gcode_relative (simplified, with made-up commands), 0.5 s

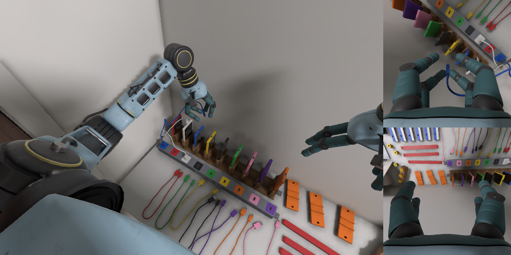R 453 -109 427, 0 0 -100, 0 100 0, 112, tips 19 -66 131, 19 66 131, -19 66 131, -19 -66 131. L 512 269 297, 13 -34 -93, -58 73 -35, 29, tips 19 23 132, 19 -22 131, -19 -8 130, -19 11 131. Base. Camera 117 45 771, 52 36 -78, 57 -82 0

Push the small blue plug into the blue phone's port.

T2 G91 G1 X11.7 Y11.2 Z-43.9 A12.4 B5.4 C-24.8 S28.9
